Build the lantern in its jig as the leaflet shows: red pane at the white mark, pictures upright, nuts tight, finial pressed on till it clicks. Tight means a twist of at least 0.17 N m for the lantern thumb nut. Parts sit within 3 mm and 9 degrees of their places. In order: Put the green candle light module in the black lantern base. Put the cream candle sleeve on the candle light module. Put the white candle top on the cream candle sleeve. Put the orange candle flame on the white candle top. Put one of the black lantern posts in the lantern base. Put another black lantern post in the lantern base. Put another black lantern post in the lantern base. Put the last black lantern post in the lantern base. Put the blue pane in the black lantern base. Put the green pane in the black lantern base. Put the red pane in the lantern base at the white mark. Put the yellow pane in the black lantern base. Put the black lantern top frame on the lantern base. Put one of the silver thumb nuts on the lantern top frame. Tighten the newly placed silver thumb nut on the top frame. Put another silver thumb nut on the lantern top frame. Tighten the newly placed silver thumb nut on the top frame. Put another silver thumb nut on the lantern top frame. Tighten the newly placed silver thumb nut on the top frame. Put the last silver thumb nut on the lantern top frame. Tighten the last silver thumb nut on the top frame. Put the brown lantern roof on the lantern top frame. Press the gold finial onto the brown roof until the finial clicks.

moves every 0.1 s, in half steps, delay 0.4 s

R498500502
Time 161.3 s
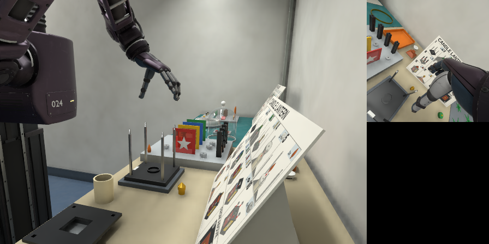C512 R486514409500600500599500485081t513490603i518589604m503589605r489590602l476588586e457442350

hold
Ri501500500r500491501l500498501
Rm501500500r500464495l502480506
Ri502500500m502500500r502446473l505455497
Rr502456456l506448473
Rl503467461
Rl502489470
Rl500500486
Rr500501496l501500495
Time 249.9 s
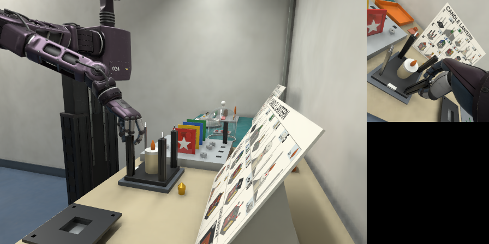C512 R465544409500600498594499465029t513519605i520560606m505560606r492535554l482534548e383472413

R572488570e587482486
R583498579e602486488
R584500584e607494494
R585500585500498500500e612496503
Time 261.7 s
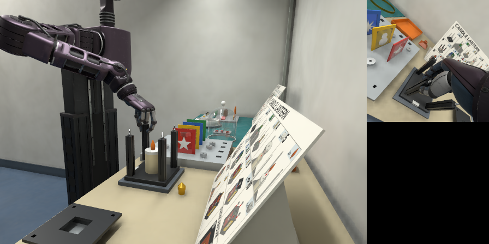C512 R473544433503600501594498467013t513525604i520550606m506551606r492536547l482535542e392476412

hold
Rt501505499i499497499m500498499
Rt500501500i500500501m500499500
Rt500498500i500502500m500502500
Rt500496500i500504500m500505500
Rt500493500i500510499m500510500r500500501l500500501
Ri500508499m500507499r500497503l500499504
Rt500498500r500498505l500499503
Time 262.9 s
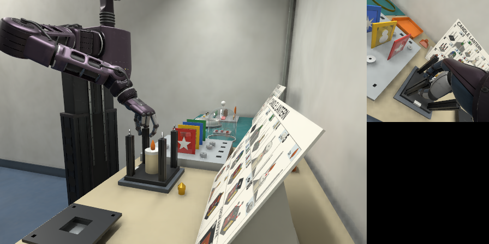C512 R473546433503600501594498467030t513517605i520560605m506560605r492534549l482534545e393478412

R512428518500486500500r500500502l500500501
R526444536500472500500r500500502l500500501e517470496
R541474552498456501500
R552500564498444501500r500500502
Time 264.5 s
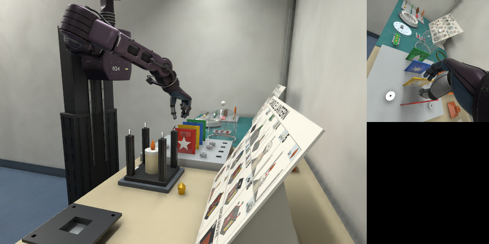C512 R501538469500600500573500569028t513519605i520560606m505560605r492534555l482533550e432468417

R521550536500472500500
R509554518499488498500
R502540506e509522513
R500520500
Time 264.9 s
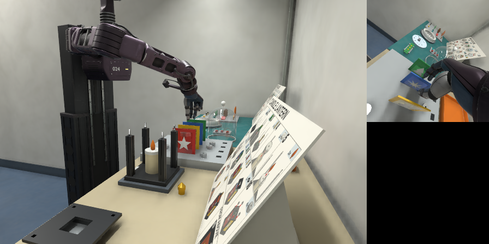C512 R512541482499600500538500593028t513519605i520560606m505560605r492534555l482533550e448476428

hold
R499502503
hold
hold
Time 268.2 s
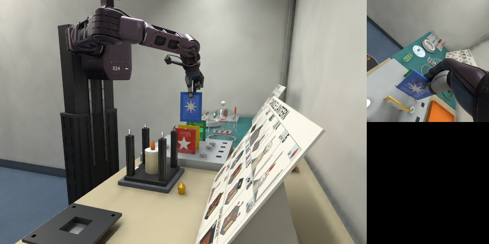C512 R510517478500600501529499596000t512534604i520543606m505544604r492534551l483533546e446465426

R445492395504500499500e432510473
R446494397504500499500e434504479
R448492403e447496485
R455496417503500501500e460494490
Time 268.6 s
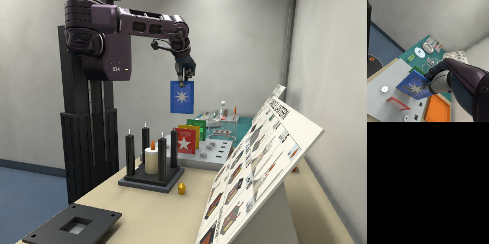C512 R500507459502600504530496595000t512534604i520543606m505544604r492533549l482533544e432463418

R468502440m499484490r499501499l500501499e475492495
R481510464
R493512486
R499512498
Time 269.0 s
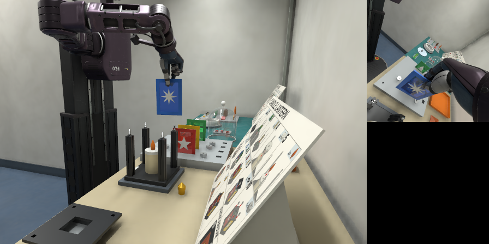C512 R489506438503600508530492595000t512534604i520543606m505544604r492534548l482534544e418464413

R499508503
R499502503500500500500
hold
hold
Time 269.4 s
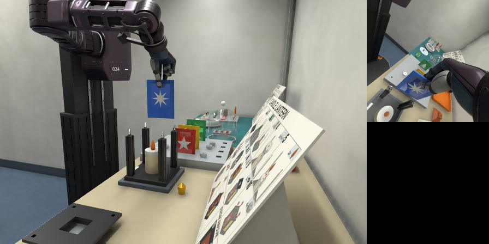C512 R485507429503600509530491595000t512534604i520543606m505544604r491535547l482535543e414464412

R498510504498510501500
R497520507499518503500
R494530506501516502500
R496530505500508500500
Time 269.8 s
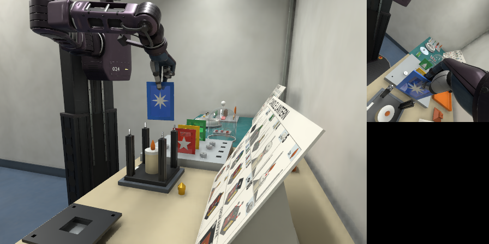C512 R485508429503600509530491595000t512534604i520543606m505544604r491535547l482535543e415464412

R499520503
R501508502
hold
hold
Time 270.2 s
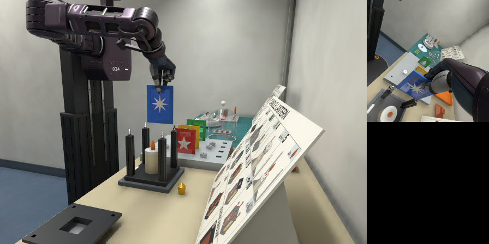C512 R484512430502600509538491592000t512534604i520543606m505544604r491535547l482535543e412466412

hold
Rt508536477r500501500
R499500503500502500500
R499504503
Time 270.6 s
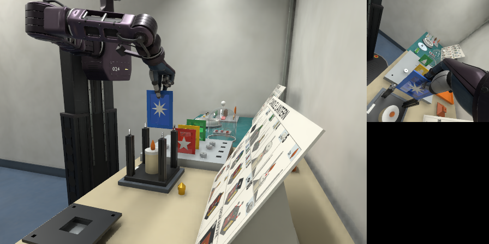C512 R484515430502600508539492592000t512534604i520543606m505544604r491535547l482535543e412467412

R499508503
R499510503
R499510503
R499510503
R499498503
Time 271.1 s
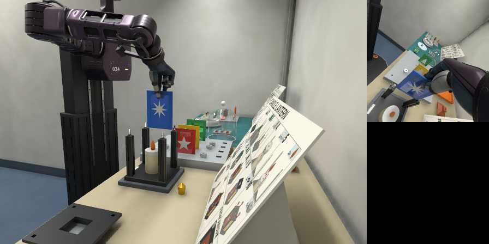C512 R484515430502600508539491592000t513534604i520543606m505544604r491536547l482535543e412467412

hold
hold
hold
hold
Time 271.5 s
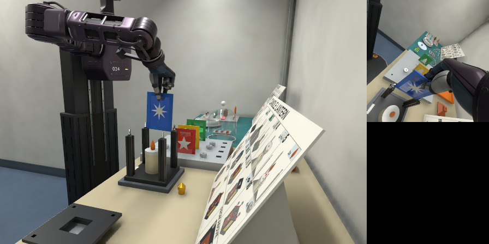C512 R484516430503600508539491591000t513534604i520543606m505544604r491536547l482535543e412468412

hold
R499494503
R498490501
hold
R499496503
hold
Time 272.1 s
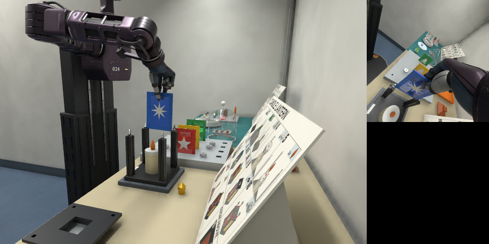C512 R484516430502600508539491592000t513534604i520543606m505544604r491536547l482535543e412468412

hold
R499498503499498498500
hold
R499500503497496499500
R499506503
R499510503
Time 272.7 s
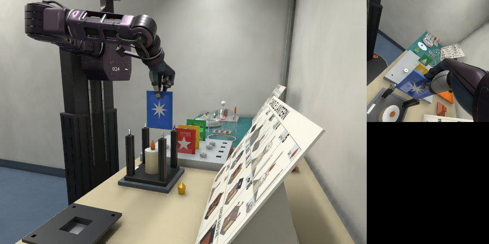C512 R484515430502600508539491592000t513534604i520543606m505544604r491536547l482535543e412468412

R499512503
R499508503
hold
hold
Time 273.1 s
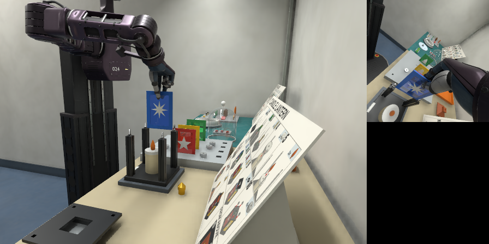C512 R484515429503600507537492592000t513534604i520543606m505544604r491536547l482535543e412468412

hold
R499514503t507530483i495484492m499488493
R499532503t506524488i496487494m499491495
R499548503t505520491i496488495m500493497
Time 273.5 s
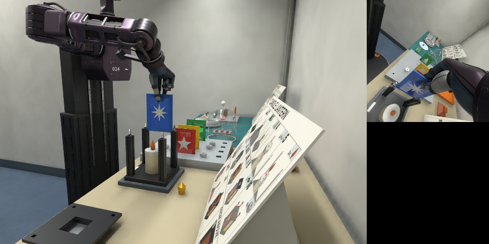C512 R484517429503600507537492592000t513534604i520543606m505544604r491536547l482535543e412469412

R499556503t505517493i497490496m501495498
R499562503t505515495i499490496
R499564503500500500500t504513495e507524503
R499564503t504512496i499491497e509522503
R499562503i498493498m500496498
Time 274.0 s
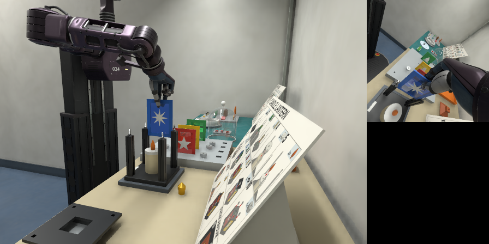C512 R484523429503600507537492592000t513534604i519544606m505545605r491536547l482535543e412471412

R499556503t503511496
R499548503
R498528501i499494498
Rt503511496
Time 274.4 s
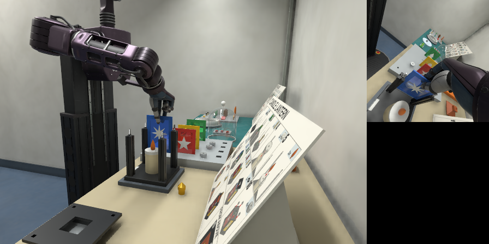C512 R484536429503600508537492592000t513533605i520544606m505545605r491536547l482535543e414476412

hold
hold
Rt501505498i499497499m500498499
Rt500500501i499500500m500499500
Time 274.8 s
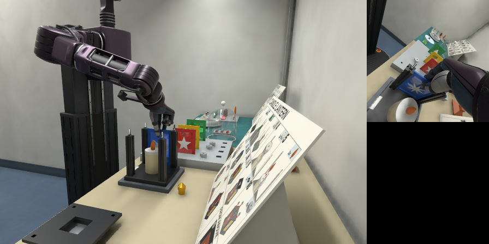C512 R484546430502600508537492592000t513533605i520543606m506545605r491536547l482535543e416481413

Rt500498500i500502500m500502500
Rt500496500i500505501m500504500
Rt500491499i501512500m500510500r500500501l500500501
R501498502i501513499m500508500r500497503l500498504
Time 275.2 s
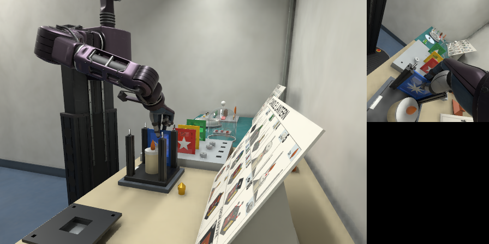C512 R484546430503600508537492592000t513533605i520544606m506545605r491536547l482535543e416481413

Rt500496500i500510498m500504500r500498505l500499503
Ri499502499r500499503l501498504
Rt500501500r500500502l500500502
Rr500500502
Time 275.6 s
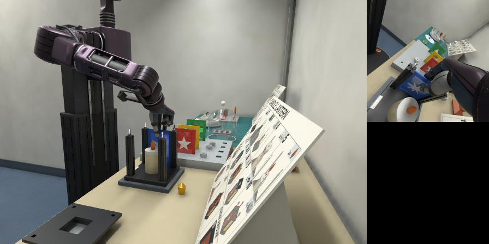C512 R484546429503600507537492592012t513527605i520550607m506552605r491536547l481535543e416481413

R499486503l500500501
R499462503r500500502l501500501
R501440509r500500502
R505426518l500500501e489462495
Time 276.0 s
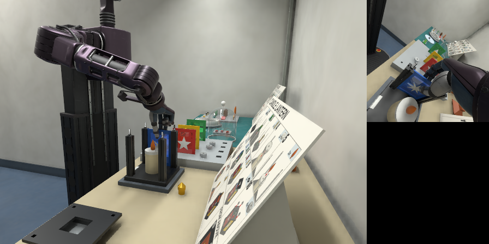C512 R484546429503600507537492592017t513524605i519555605m506554605r491534552l482533547e416481413

R516436539r500500502l500500501e503464498
R531462566498498501500
R542488590497496502500
R548496602
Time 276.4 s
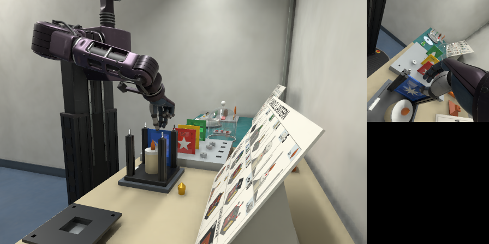C512 R484537430503600507537492592017t513525605i519554605m506554605r491534554l482534548e415479413

R549498607497496499500e563492519
R549498607497496499500l500499501e571490525
R549498607497496499500e572490529
R548500605497496499500e576496536
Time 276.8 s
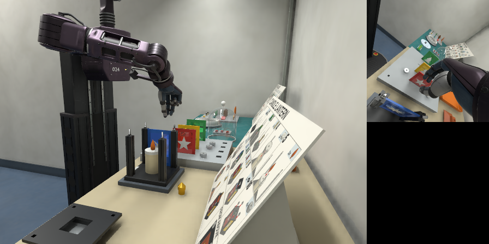C512 R491531443502600506536494593017t513525605i519554605m506554605r491534556l482534549e419474413

R547500603496496501500e575496541
R548500605e581492550
R548504605497498499500e578496556
R549510604497496499500e574504561
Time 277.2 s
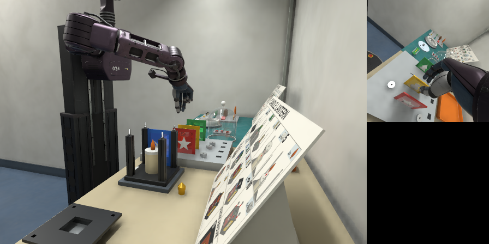C512 R501531464501600504534496594017t513525605i519554605m506554605r491534556l482533550e433472418

R544528596497496499500e570512566
R536558579
R526574557
R512584533499498498500
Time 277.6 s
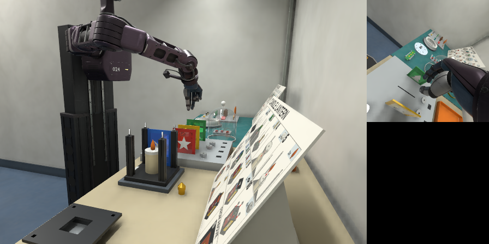C512 R511531485500600501531499595017t513525605i519554605m506554605r491534556l482533550e449471428

R503566512
R499542503
R499518503
R499506503
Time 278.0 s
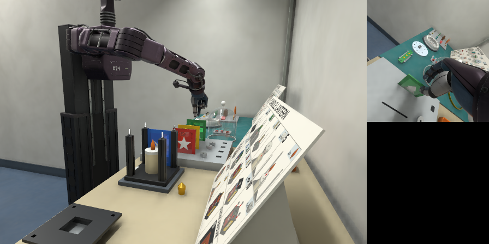C512 R518543499500600500530500595017t513525605i519554605m506554605r491534556l482533550e461477440

hold
hold
hold
Rt500505500i501495500m500495500l501500500
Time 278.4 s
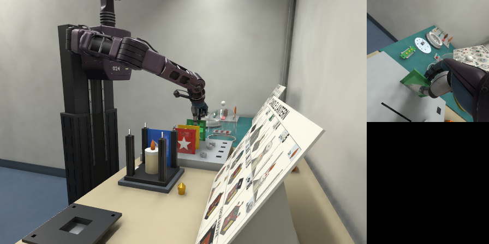C512 R518551500500600500529500596017t513525605i519554605m506554605r491534556l482533550e462484443

hold
Rt500505500i500494500m500495500
Rt500505500i500494500m500495500
Rt500505500i500494500m500495500
Rt500505500i500494500m500494500
R498484501t500503500m500497500
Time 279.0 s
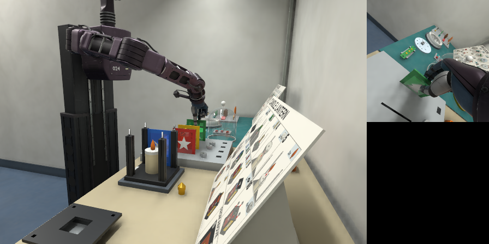C512 R518551500501600500529500596010t513528605i520551606m506550605r491534556l482533550e462484443

R498458501t501515494i498492496m499494496r500500499l500500499e502468492
R499428498500502500500t504529485i496486493m498488492r500500497l500500498e500444486
R496404493500506500500t506537475i495482489m498483488
R491392479500514500500t505536476i494483490l501500498
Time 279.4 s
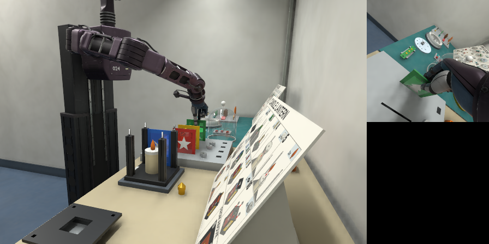C512 R518551500501600500529500596001t513532605i521545606m506545606r492534556l482533550e462484443

R486390461500522500500t506536477i493483491m497481488r500500498l501500498
R480402441502530499500i494481490m498481488r500500498e448422450
R475416426502538499500r500500498l500500498
R472436418502544499500
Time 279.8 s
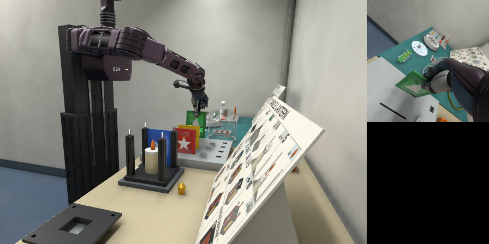C512 R518538499501600500531500595000t513534604i522543605m507545605r492534553l482533549e461474440

R470452412502548499500i494481490r500500498l500500498
R472468411501550497500e420452459
R471478409501550497500e423454467
R472484411501548497500r500501498l500501499e427462474
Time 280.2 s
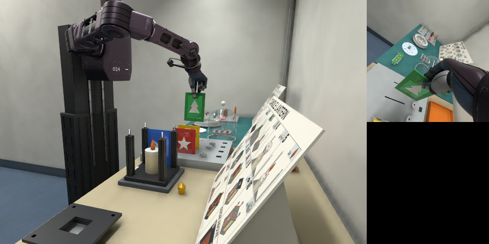C512 R515519488502600500549499587000t512535604i521543605m505545605r492533551l483533546e451459431

R472486411502548499500e431470479
R472486411501548497500e430476481
R470486412501548497500e431496479
R472484413501548497500t507535478i494480489r500501499l500501499e434510479
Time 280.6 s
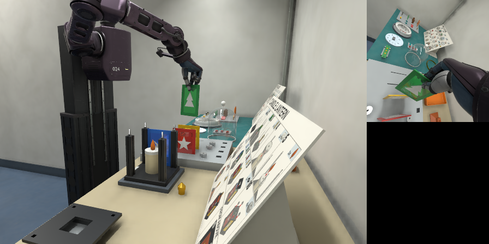C512 R509511469504600500576496565000t512535604i520544605m505545605r492533550l482533545e435449422

R472486411500550500500e435524478
R472486411499550498500
R472486411501550497500
R473484412501548497500
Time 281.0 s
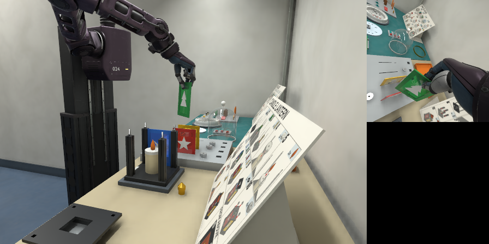C512 R503508451507600500593494537000t512535604i520544605m505545605r492534548l482534544e421445418

R473484412501546497500r499501499
R477494424499542498500
R480508441499534498500
R488518460500522500500
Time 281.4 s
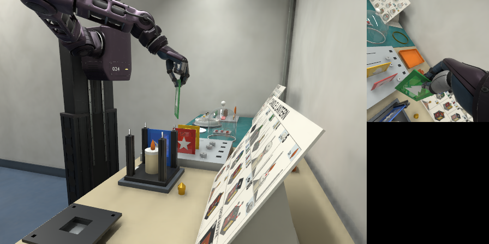C512 R498506432508600499600492503000t512535604i521543605m505545605r492535547l482535543e408449414

R495520482500510500500
R499514498e498516497
R501506504
hold
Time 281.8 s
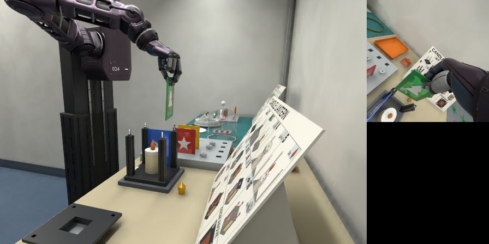C512 R493505416509600497596491474000t512535604i521543605m505545605r491536547l482535543e401451413

hold
hold
R499512506499508496500
R499526506500514493500
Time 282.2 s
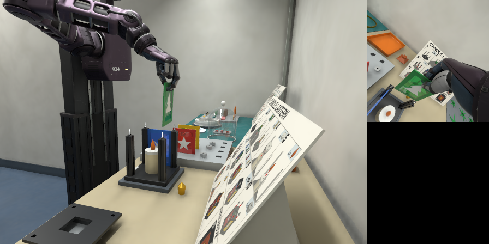C512 R492508414509600497595491470000t512535604i521543605m505545605r491536547l482535543e400454412

R498534504499512496500
R499532503
R499520503
hold
